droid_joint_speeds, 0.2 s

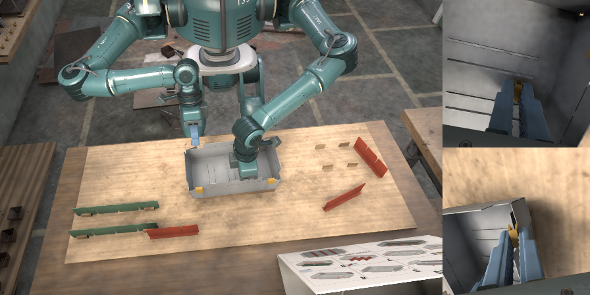R joints 75 39 -81 128 -120 95 -7, 398 -110 115, 35 1 -94, -94 -4 -35, 8. L joints 94 11 -112 77 -81 71 -25, 504 25 53, 0 0 -100, 100 3 0, 8. Torso joints 365. Base. Camera 979 -67 833, -60 3 -80, 9 100 -2

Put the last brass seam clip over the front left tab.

[-0.05, 0.01, -0.04, 0.00, -0.07, -0.03, 0.01, 1.00, 0.00, 0.00, 0.00, 0.00, 0.00, 0.00, 0.00, 1.00, 0.000, 0.000, 0.000, 0.00]
